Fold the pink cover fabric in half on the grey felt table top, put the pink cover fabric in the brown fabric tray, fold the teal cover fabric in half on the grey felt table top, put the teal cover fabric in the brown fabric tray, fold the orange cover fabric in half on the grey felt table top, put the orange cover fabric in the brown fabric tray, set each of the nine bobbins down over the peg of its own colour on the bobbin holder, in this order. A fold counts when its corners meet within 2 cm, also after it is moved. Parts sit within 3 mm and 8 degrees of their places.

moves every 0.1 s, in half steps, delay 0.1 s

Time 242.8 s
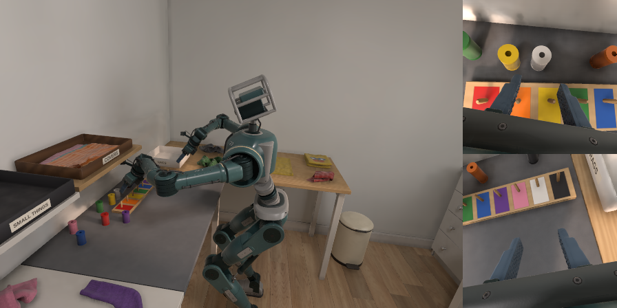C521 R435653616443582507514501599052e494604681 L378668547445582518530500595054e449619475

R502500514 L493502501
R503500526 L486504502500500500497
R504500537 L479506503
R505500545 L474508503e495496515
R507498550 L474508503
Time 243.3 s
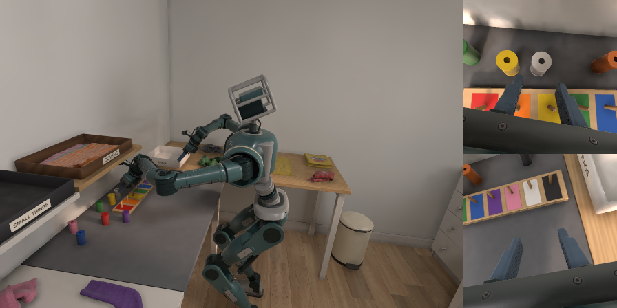C521 R436653622443582507514501599052e499604684 L374669548446582518530500595048e448619477

R507498550503498499500 L476508504500500500497
R506498547 L479512503
R506498547 L480514504500500500497
R507498541 L483510503
R506500534 L487508505
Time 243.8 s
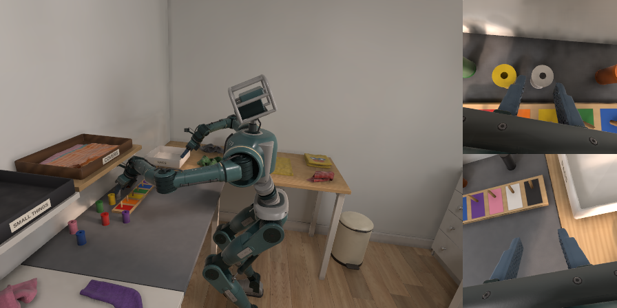C521 R438653635443582507513500599052e513606690 L368672549446582517530500595042e447620482

R503500530 L489510504
R503500530 L490510502
R504498529 L490510502
R504498529 L491510505
R504500529 L489510504
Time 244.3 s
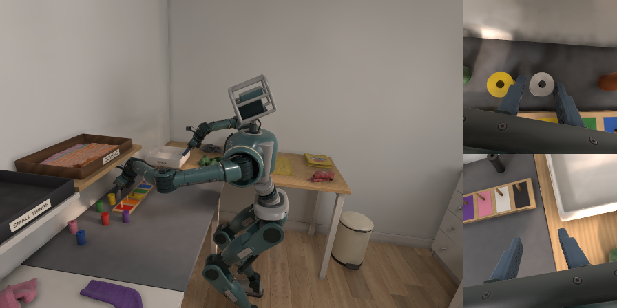C521 R439652643443582507513500599052e522607692 L365675550446582518530500595042e446621485

R504500529 L490510502
R504498529 L492512503
R504498529 L492514503
R504498529 L492514503
R504498529 L492512503
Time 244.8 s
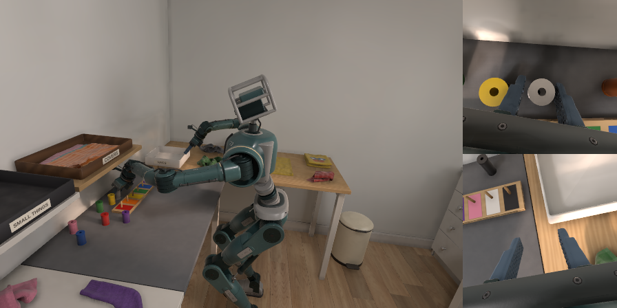C521 R440652651443582507513500599052e529608693 L363678550446582518530500595042e446623489

R504500524 L495512502
R504500520 L495510502
R501500512
hold
hold
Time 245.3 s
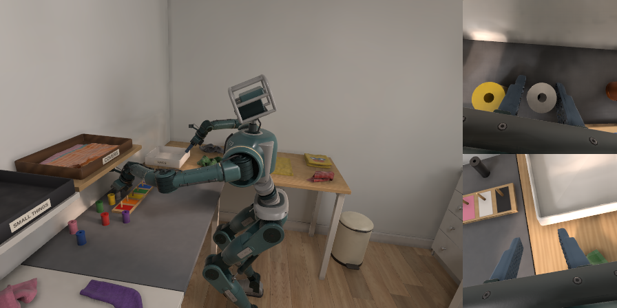C521 R441652656443582507513500599052e534609694 L361680551446582518530500595042e445624491

L500500500499500502497
hold
L500500500500500500497
hold
L500500500500500500497
hold
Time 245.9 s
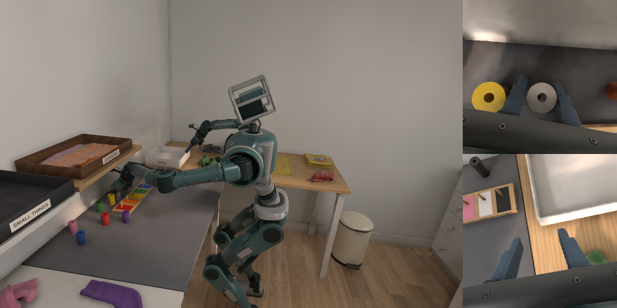C521 R441652656443582507513500599052e534609694 L361680551445582517530500595036e445624491

L500500500500500500497
hold
L500500500500500500497
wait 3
L500490500
L502478501
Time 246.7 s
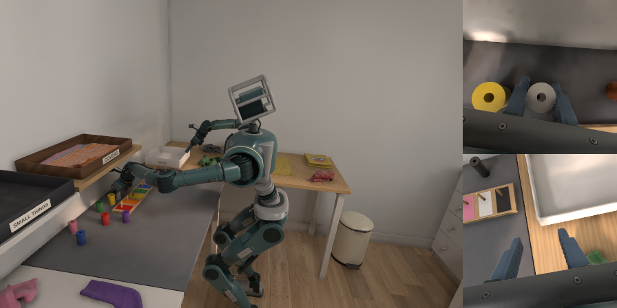C521 R441652656443582507513500599052e534609694 L361680551445582517530500595031e445624491

L502470501
L504468502
L509464509
L515464520500502500500
L521468534500504500500
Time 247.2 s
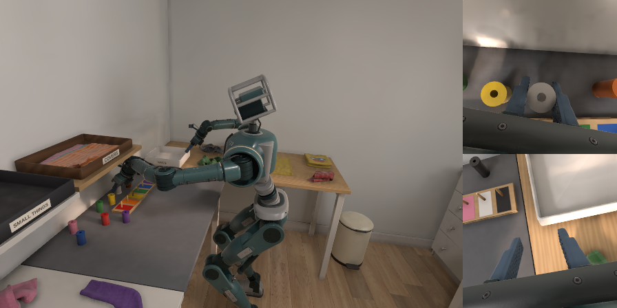C521 R441652656443582507513500599052e534609694 L363672552445582517530500595031e445621489

L530474545500506500500
L532480555500506500500
L533490560500506500500
L536498568500506500500e496494531
L538500569500508500500e494490537
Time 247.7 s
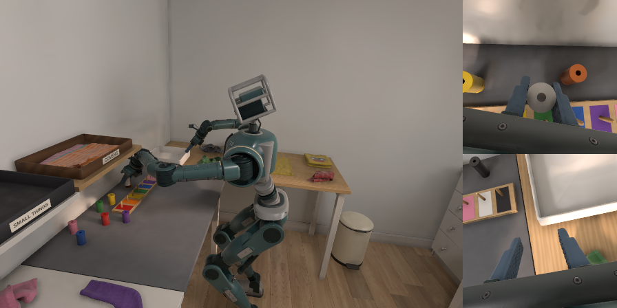C521 R441652656443582507513500599052e534609694 L371666566446582520535500594031e444618493

Re500498500 L538498573501508498500e496496542
L538498573501508498500
L538498573500508500500
L539502572500508500500
L538500573500508500500
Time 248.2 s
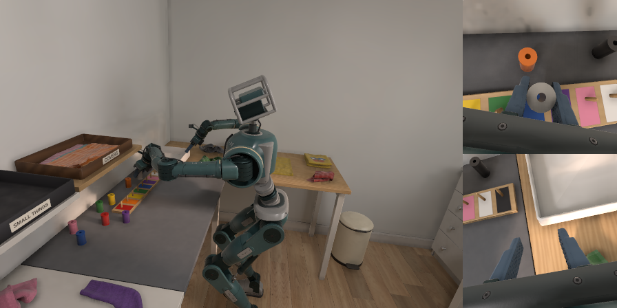C521 R441652656443582507513500599052e534608694 L381666586448582524542500591031e443617505

L538500573500508500500
L535498570500508500500
L535500567500506500500
L533500562500506500500
L533502557500506500500
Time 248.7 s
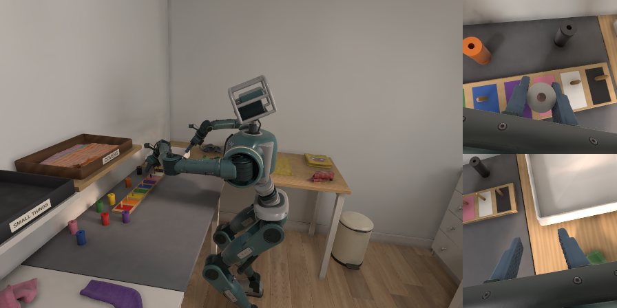C521 R441652656443582507513500599052e534609694 L391666605450582528548500588031e445618519

L528504553502506501500
L525506550502506501500
L519504535500504500500
L512502521
L505500509
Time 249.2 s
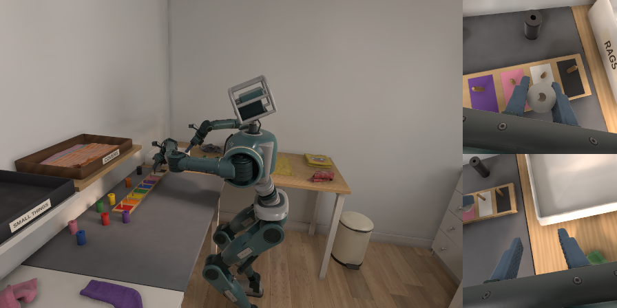C521 R441652656443582507513500599052e534609694 L398667617451582530552500585031e448619530

L503500504500502500497
hold
L500500500500500500497
hold
hold
L490500506
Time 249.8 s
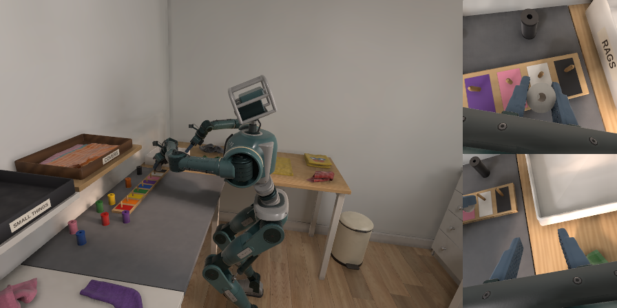C521 R441652656443582507513500599052e534609694 L398667618451582530552500585030e449619531

L478500514
L474500518
L473500520
L475500519
L480500515
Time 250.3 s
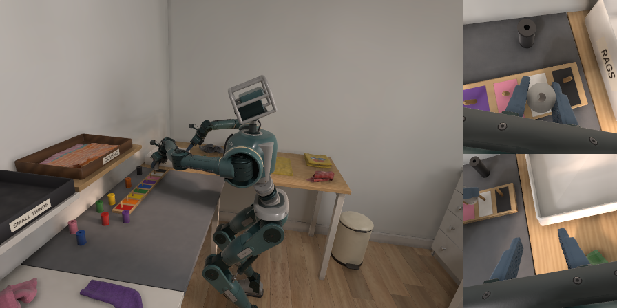C521 R441652656443582507513500599052e534609694 L393667622452582530552500585030e452619538

L488500507
hold
L498506499
L500510500
L500514500
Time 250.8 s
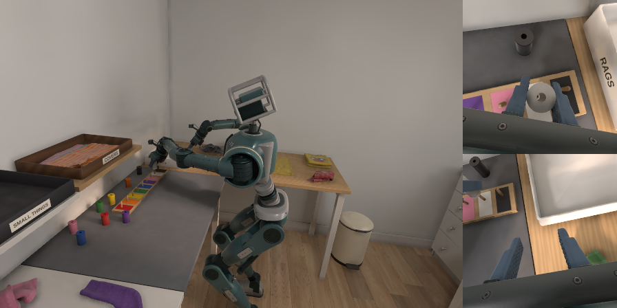C521 R441652656443582507513500599052e534609694 L390668624452582530552500585030e455619543

L500514500
L500516500
L500518500
L500522500
L500522500
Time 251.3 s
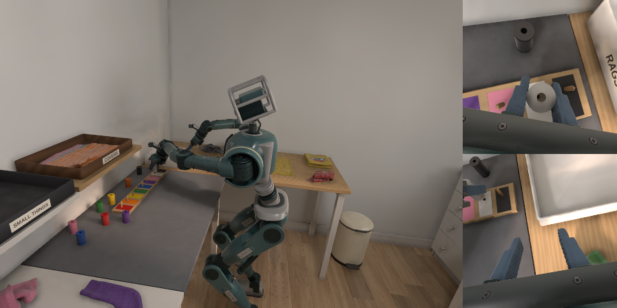C521 R441652656443582507513500599052e534609694 L390672624451582530552500585030e455621543

L502520501
L500518500
hold
L500504500
hold
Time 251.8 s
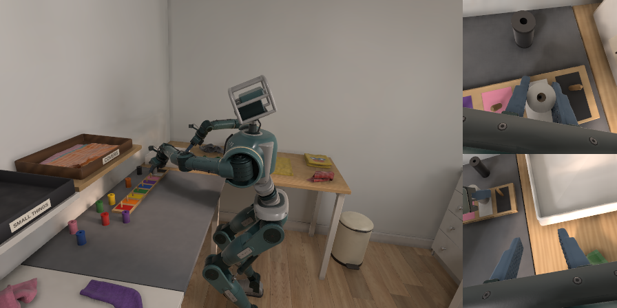C521 R441652656443582507513500599052e534609694 L390677624451582530552500585030e456624544

L500500500
L500500500500500500512
hold
hold
hold
L500498500
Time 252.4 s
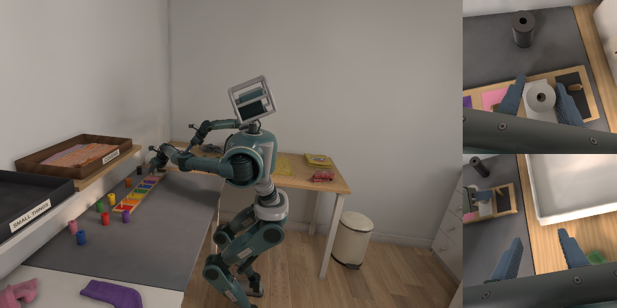C521 R441652656443582507513500599052e534609694 L390677624451582530552500585042e456624544

L503492499
L504484495
L505478494e486482482
L509476495
L512472493
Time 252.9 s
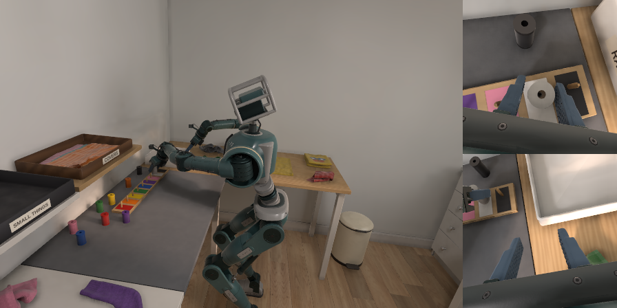C521 R441652656443582507513500599052e534608694 L391674623451582530552500585042e455622542

L519472489
L521474479
L522480468500498500500
L512490446500494500500
L501496428500492500500
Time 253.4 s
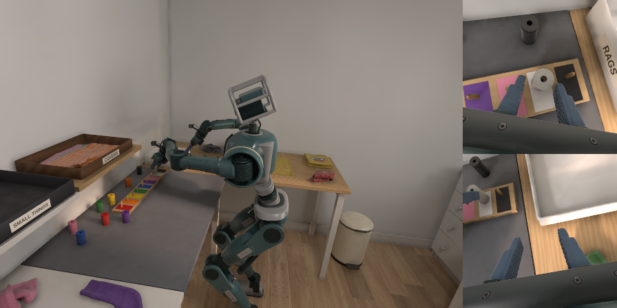C521 R441652656443582507513500599052e534608694 L396667619451582530552500585042e449618532

L490500418500492500500
L485500415499490497500
L482500416499490497500
L480500415500490500500
L480502415500490500500e495494431
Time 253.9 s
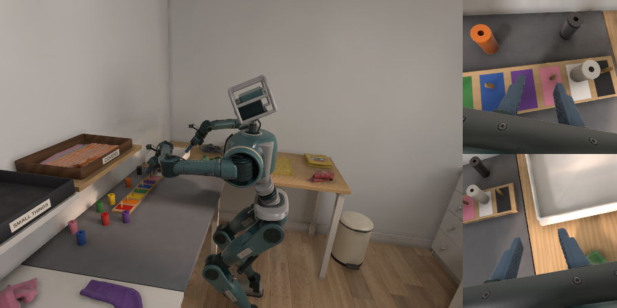C521 R441652656443582507513500599052e534608694 L394666597449582526545500590042e444618512

L479502417500492500500e499492433
L477502418500492500500
L476504416498490499500
L475504417498490499500
L474504419500490500500
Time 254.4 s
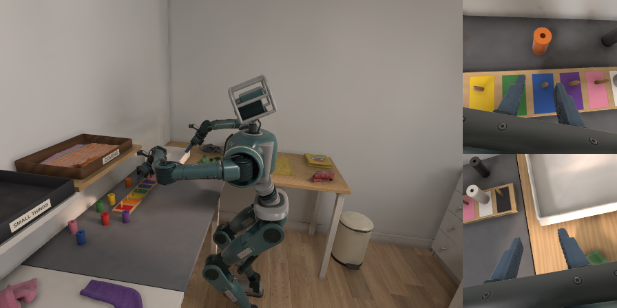C521 R441652656443582507513500599052e534608694 L388667574446582521537500593042e444617493

L471504420500492500500
L471504422500492500500
L472504434500492500500
L477504447500494500500
L482502463500496500500
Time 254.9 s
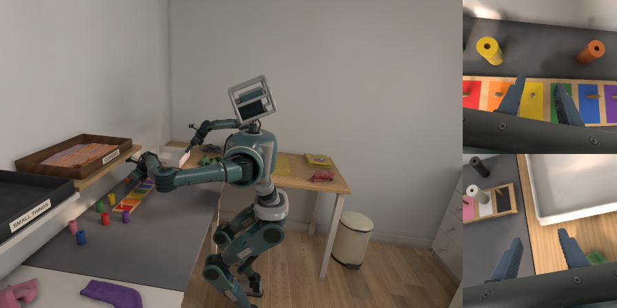C521 R441652656443582507513500599052e534608694 L380668553445582517529500596042e447617479

L489500477
L494500488500498500500
hold
L500500500
hold
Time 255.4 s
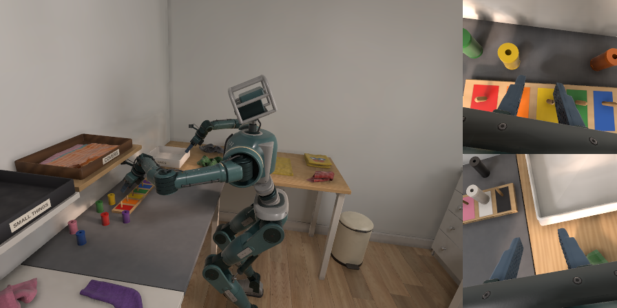C521 R441652656443582507513500599052e534608694 L378668547445582516527500596042e448618476

L500500500
L494500490
L484502477500498500500
L474504466500494500500
L466508460500494500500
L462514460500496500500
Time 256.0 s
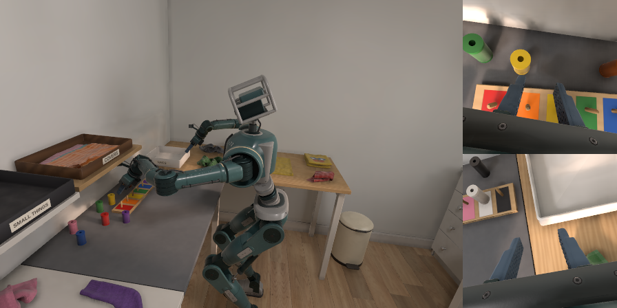C521 R441652656443582507513500599052e534608694 L373669542444582514524500597042e449618475

L461518466498496499500
L467520480
L473520492500498500500
L479522499
L481522502
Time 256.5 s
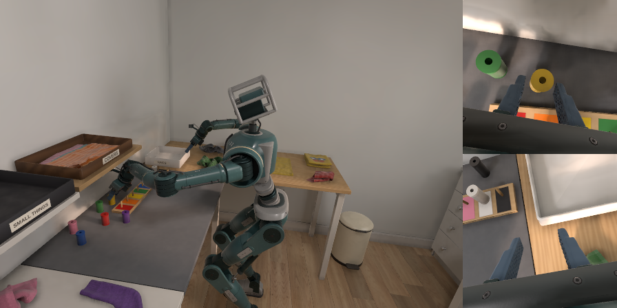C521 R441652656443582507513500599052e534608694 L364674536444582512522500598042e448620476

L483522503
L482522505
L486520507
L488516506
L495510502
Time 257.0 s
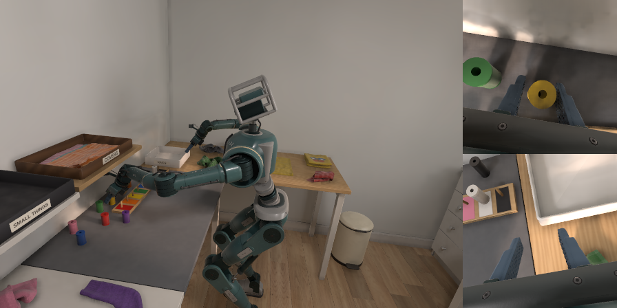C521 R441652656443582507513500599052e534608694 L360680537444582512522500598042e447623482

hold
L500500500
L498500499500500500497
hold
L500500500500500500497
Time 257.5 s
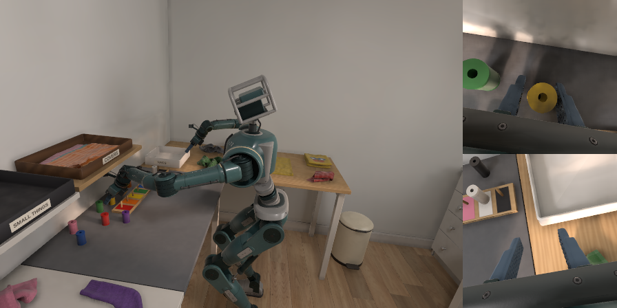C521 R441652656443582507513500599052e534608694 L359681537444582512521500598039e447624483

L500500500500500500497
hold
L500500500500500500497
hold
L500500500500500500497
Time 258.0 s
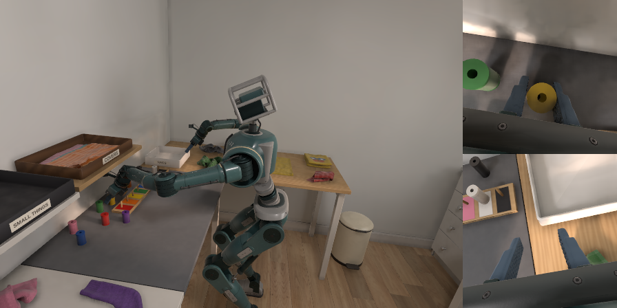C521 R441652656443582507513500599052e534608694 L360681537444582512521500598033e447624483

hold
L500500500500500500497
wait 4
L500488500
L502474501e498482495
L502466501e499478493
L505466503e499480493
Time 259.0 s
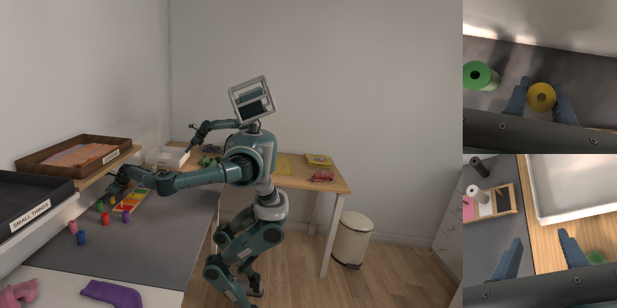C521 R441652656443582507513500599052e534608694 L360678537444582512522500598031e447622482

L515462511500504500500
L528460520500508500500
L538470527500510500500
L544484534500510500500
L546492537500510500500
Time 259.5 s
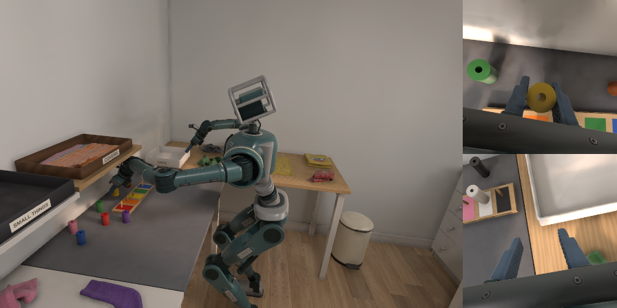C521 R441652656443582507513500599052e534609694 L365669541445582515526500596031e447617479

L547496536500508500500
L545500535500508500500
L543500536501508498500
L533500529
L524500520500502500500
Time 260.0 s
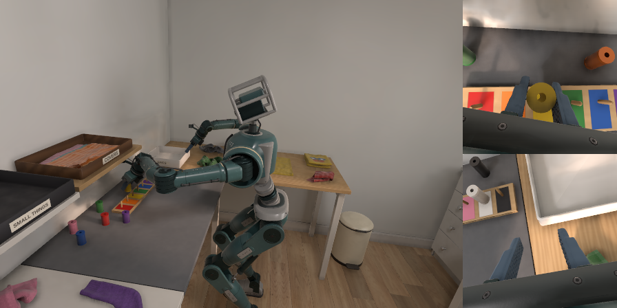C521 R441652656443582507513500599052e534609694 L378667551446582519534500594031e448617477

L511500510500502500500
hold
L500500500
hold
L500502500
L500506500
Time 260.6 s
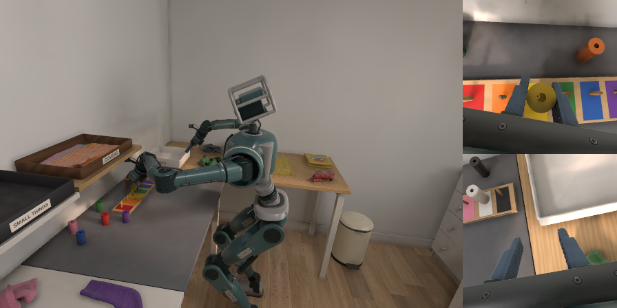C521 R441652656443582507513500599052e534609694 L381667553447582520535500594031e448617478

L500512500
L499514502
L499514502
L500514500
L501518498
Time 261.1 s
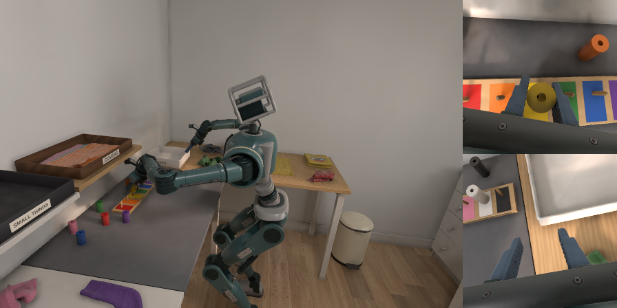C521 R441652656443582507513500599052e534609694 L381671554447582520535500594031e448618478

L501522498
L500524500
L500522500
L500520500
L502512501
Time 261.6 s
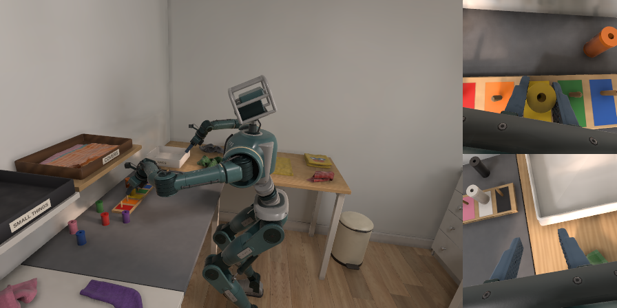C521 R441652656443582507513500599052e534609694 L380676554447582520535500594031e448621479

hold
L500502500
hold
L500502500500500500511
hold
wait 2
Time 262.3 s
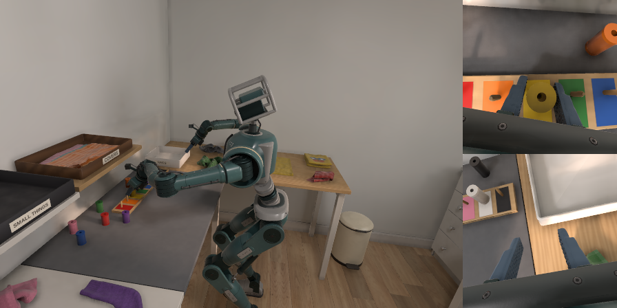C521 R441652656443582507513500599052e534609694 L381678554447582520535500594042e448622479

L500496500
L500488500
L500480500
L500474500
L501470498
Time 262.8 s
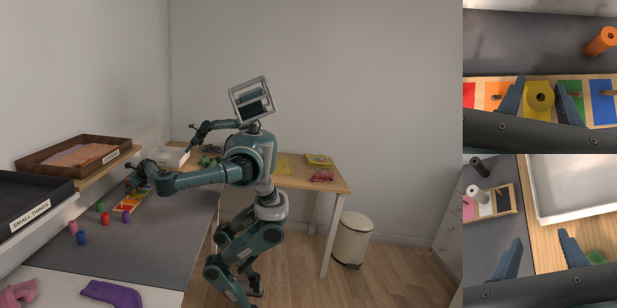C521 R441652656443582507513500599052e534609694 L381675554446582520535500594042e448621478

L501464498
L500462504
L497476530500504500500e492484521
L490492553500506500500e485488546
L487502565500506500500e486500558
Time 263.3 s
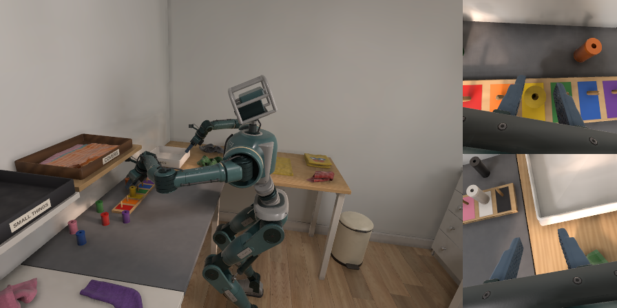C521 R441652656443582507513500599052e534608694 L381667556447582521536500593042e447617480

Re500500500 L487504565500506500500e487506560
L489502561500508500500
L489504557500506500500
L491500542501504503500
L495502524499504502500
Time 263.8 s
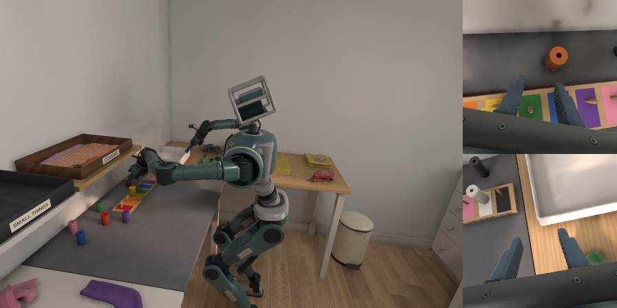C521 R441652656443582507513500599052e534609694 L377667573448582524542500591042e444617495

R500500500 L497500512500502500500
hold
L500500500
hold
hold
hold
